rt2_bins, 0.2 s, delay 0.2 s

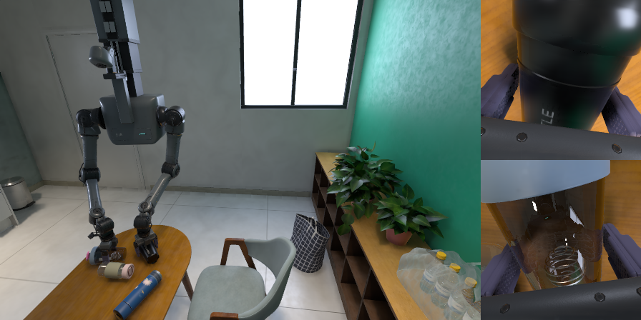R 368 -128 34, 1 -9 -100, -99 -13 0, 94. L 328 65 35, -8 -6 -99, -61 79 0, 94. Base. Camera 1370 614 1018, -92 0 -38, 1 100 -2

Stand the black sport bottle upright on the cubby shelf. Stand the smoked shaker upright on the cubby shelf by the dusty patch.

0 128 127 126 128 128 127 109 128 128 126 127 128 128 109 128 128 128
